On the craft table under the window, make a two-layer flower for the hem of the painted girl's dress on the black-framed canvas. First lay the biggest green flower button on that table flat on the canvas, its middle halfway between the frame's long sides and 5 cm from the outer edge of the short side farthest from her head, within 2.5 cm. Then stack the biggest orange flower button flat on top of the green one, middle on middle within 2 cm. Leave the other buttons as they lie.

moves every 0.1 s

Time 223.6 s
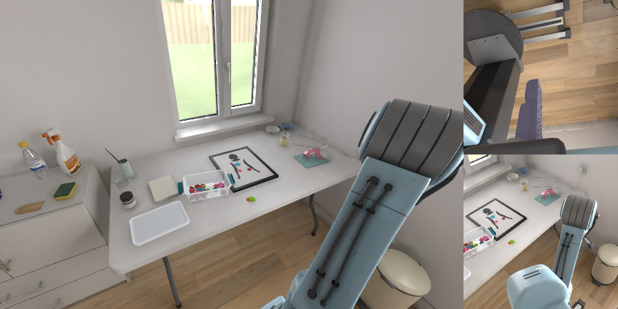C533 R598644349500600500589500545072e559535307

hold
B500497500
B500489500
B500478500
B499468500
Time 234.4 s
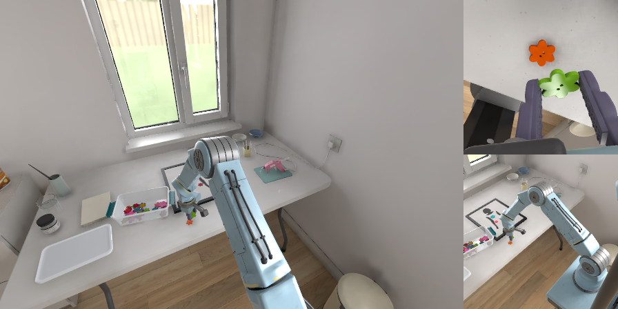C533 R454684395500600500538500593034e490572353

R503497536500512500500
R503496543500512500500
R503496546500512500500
R504498549500512500500
R504501547500513501500
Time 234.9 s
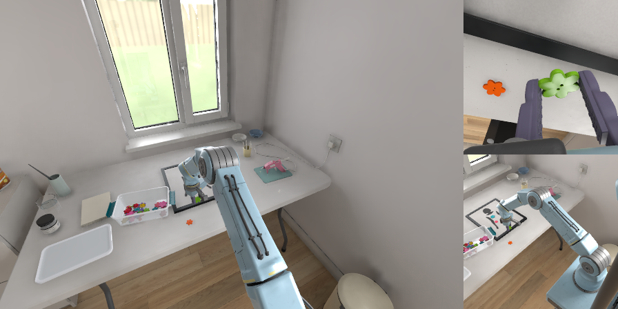C533 R456682419500600500558500581034e491585361

R503508539500513501500
R502513529500512500500
R500514517500509500500
R500511508501505500500
R500506503501503500500
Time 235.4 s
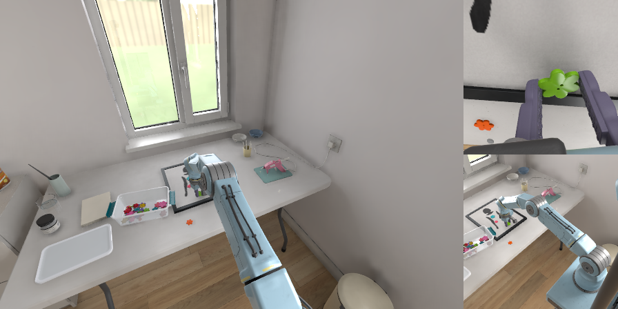C533 R457688433500600500572500569034e489602366

R500502501
hold
hold
R500501500
R499503500
R499505500
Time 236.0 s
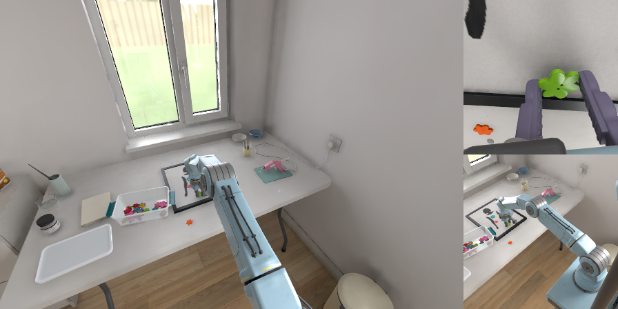C533 R457689433500600500573500568034e489603366

R499505500
R499504500
R499504500
R500504500
R500504500
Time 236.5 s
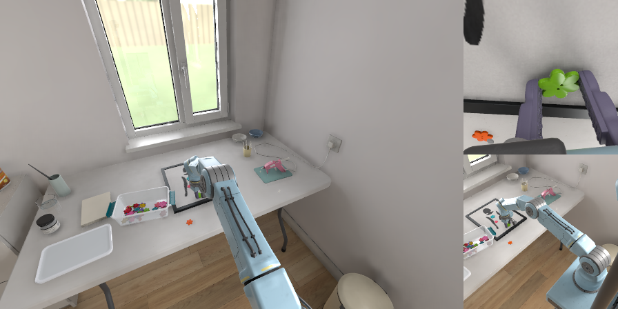C533 R456691433500600500573500568034e489604367

R500505500
R500500500
hold
hold
hold
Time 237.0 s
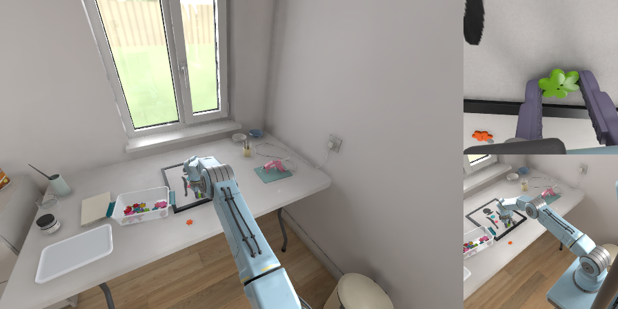C533 R456691433500600500573500568034e489604367

hold
hold
R499500499500500500511
hold
R499500499
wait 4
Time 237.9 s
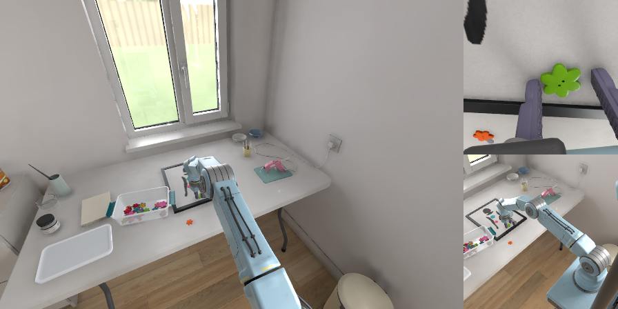C533 R456691432500600500573500568045e489604366

R500491499
R499482497500499500500
R498475489500497500500
R496476479499495500500
R494483467500495500500
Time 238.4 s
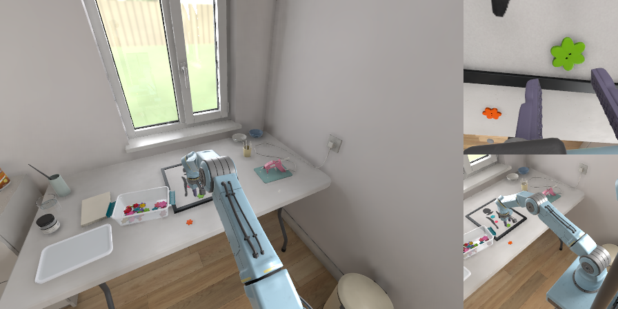C533 R455681428500600500570500571045e489593363

R492493457500495500500
R491499453500495499500
R491501452500495499500
R491503452500495500500
R492506455500495500500
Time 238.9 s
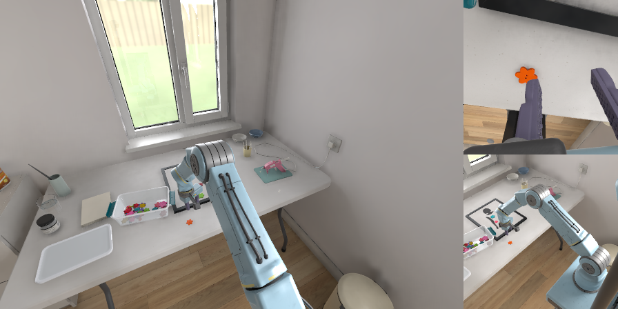C533 R450680403500600500563500578045e486575353

R494514465499495500500
R496519478499495500500
R498519490500496500500
R499513496500497500500
R500507499500498500500
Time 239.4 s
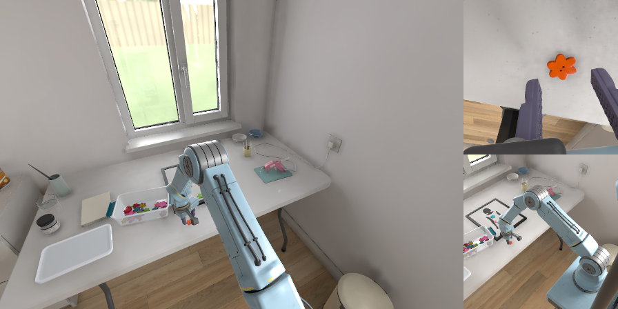C533 R448688391500600500556500583045e483575351

hold
hold
R501504501
R502508502
R502508502
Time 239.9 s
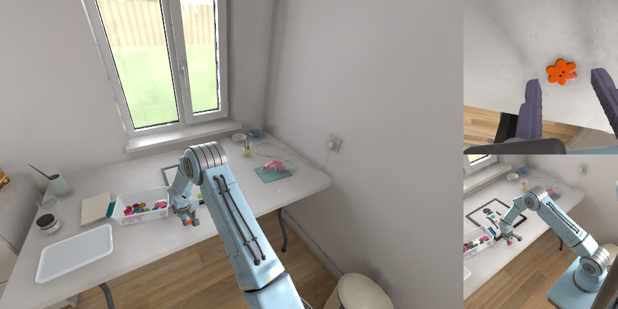C533 R449690392500600500556500583045e483576352

R501507502
R501505502
R501503502
hold
R500501500
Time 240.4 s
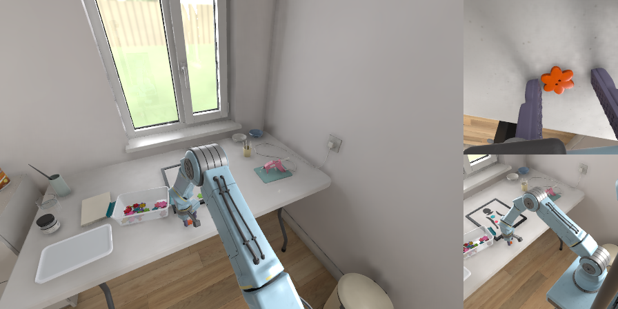C533 R449693393500600500556500583045e483578353

R500500500500500500475
R500500500
hold
hold
hold
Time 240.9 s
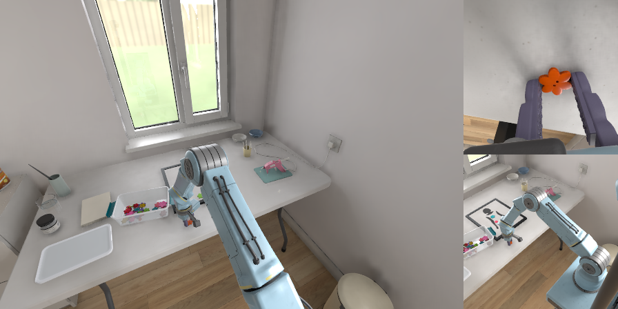C533 R449693393500600500556500583027e483578353

hold
hold
R500496500500500500490
R500492500
R500487500
R500484500
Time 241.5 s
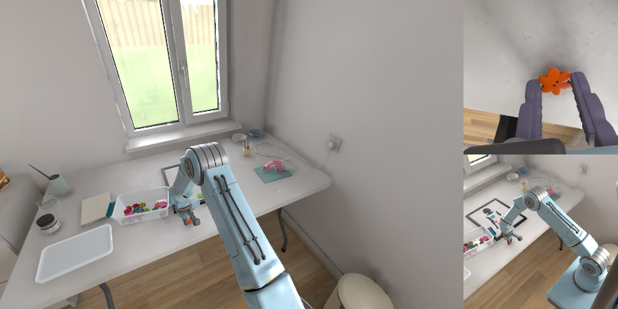C533 R449690393500600500556500583027e483576352

R500483500
R500487500
R500493500
hold
hold
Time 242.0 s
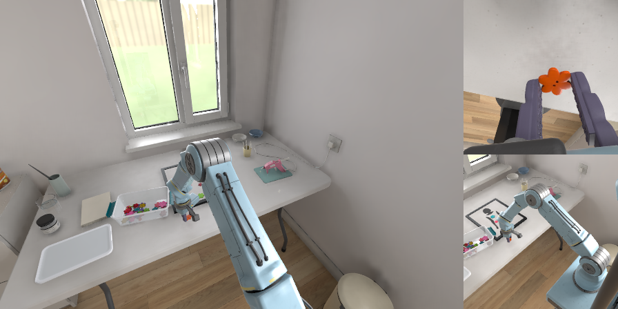C533 R449684393500600500556500583027e485572350

hold
R502499509
R504498519
R506498528
R507497535
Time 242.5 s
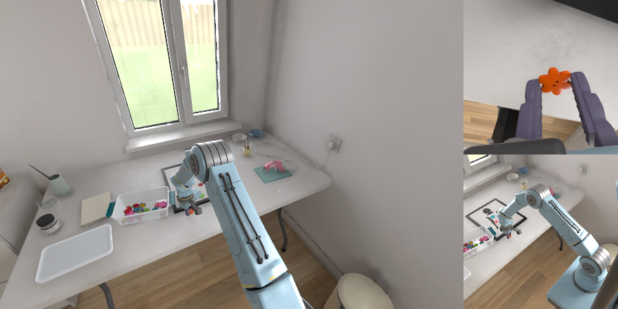C533 R451683402500600500556500583027e487575353

R508496542
R509496547
R509498547
R509501546
R508507538
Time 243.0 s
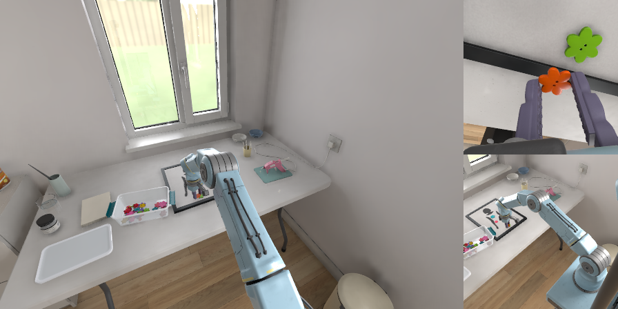C533 R456683426500600500556500583027e491590363

R506513528
R503514516
R502511508
R501506503
hold
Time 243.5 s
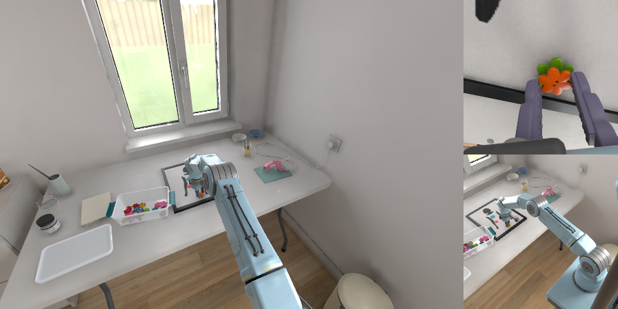C533 R458688433500600500556500583027e491602367

hold
R500500500
hold
R500502500
R500504500
R500505500
R500504500
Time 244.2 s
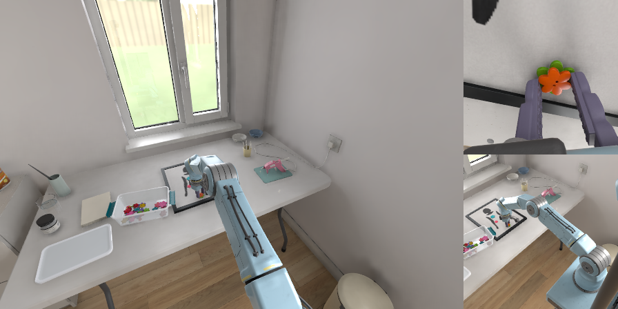C533 R458690433500600500556500583027e491603367

R500503500
R500500500
hold
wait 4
R500500499500500500511
R499500498
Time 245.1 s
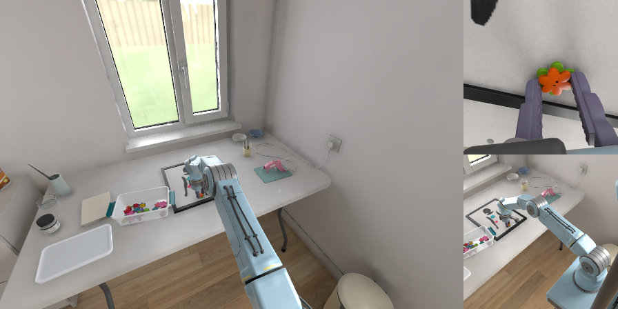C533 R458690433500600500556500583027e491603367

hold
hold
hold
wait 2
R500490500
R500479499500500500503
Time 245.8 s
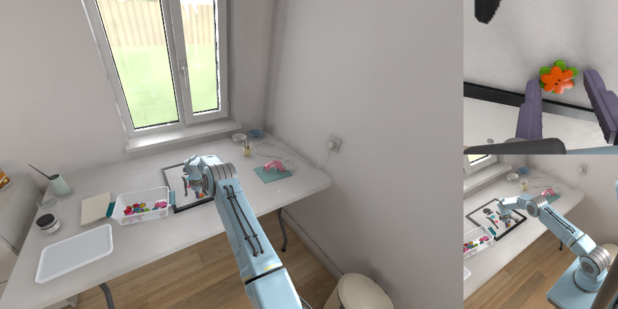C534 R457688432500600500556500583038e491601366

R503469494
R505463489500500500508
R509461479
R513464471499500500506
R514471469
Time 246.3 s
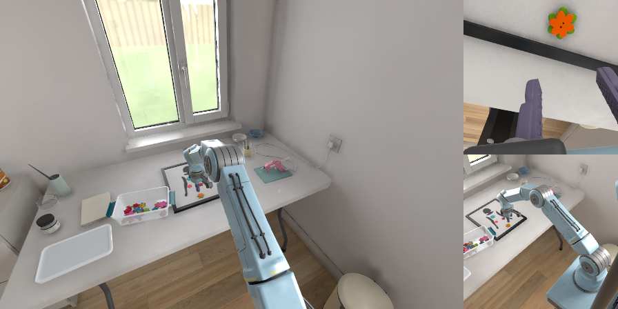C533 R461671425500600500556500583049e495580360

R512480473500500500507
R508487480
R505492487
R502497494
hold
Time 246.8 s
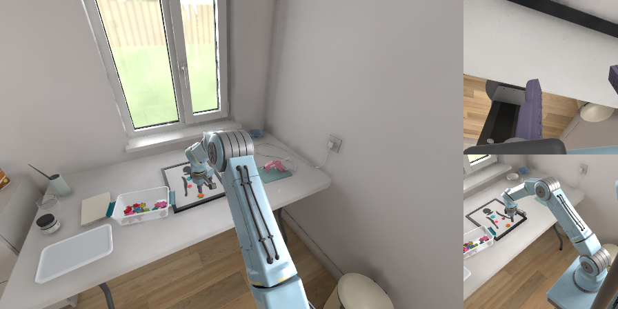C533 R465662414500600500556500583060e499567353

hold
hold
hold
hold
hold
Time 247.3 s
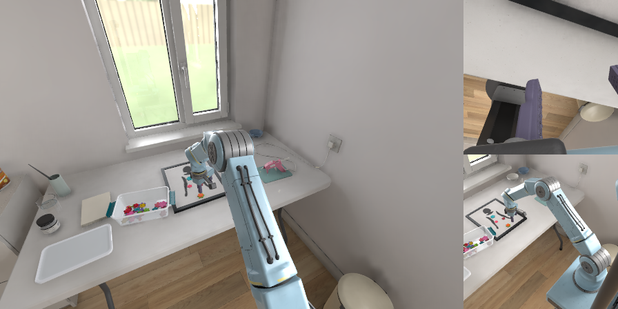C533 R465662414500600500556500583060e499567353

hold
hold
hold
hold
hold
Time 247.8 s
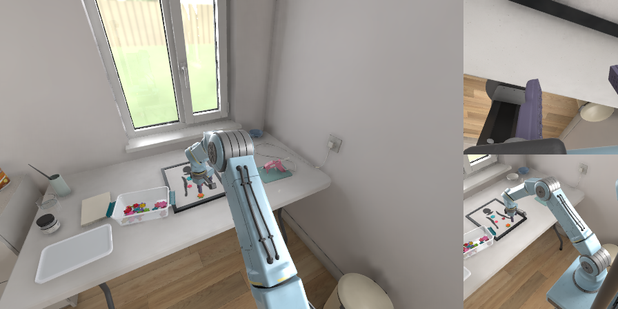C533 R465662414500600500556500583060e499567353

done
